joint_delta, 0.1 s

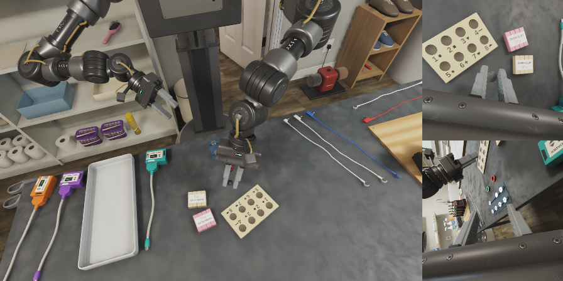R joints 39 55 -64 141 -24 -43 -35, 438 -128 980, 60 64 -49, -8 -56 -83, 50. L joints 82 9 -93 63 -54 -12 -58, 698 19 915, 38 -30 -87, -33 -93 18, 18. Torso joints 768. Camera 973 -19 1479, -61 1 -79, 14 99 -10

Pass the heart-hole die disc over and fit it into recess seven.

R500502500501500501501500 L516443446345525574363498
